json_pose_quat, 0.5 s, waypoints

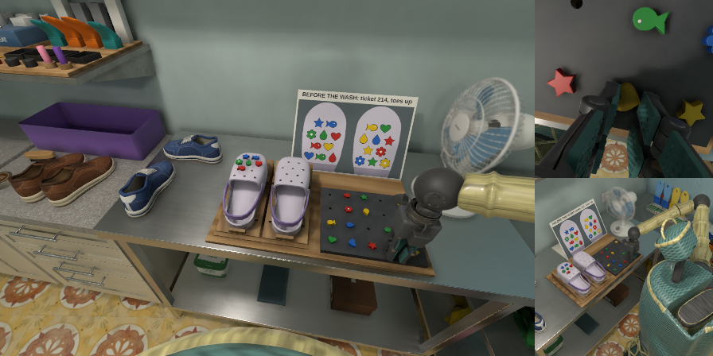R 572 -152 49, 0 0 -100, 18 -98 0, 19. Base. Camera 127 32 615, 68 29 -67, 39 -92 0
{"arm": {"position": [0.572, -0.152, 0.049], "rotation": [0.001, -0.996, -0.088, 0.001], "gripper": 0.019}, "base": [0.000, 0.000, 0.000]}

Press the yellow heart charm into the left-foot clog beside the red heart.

{"arm": {"position": [0.573, -0.150, 0.075], "rotation": [0.002, -0.997, -0.080, 0.001], "gripper": 0.013}}
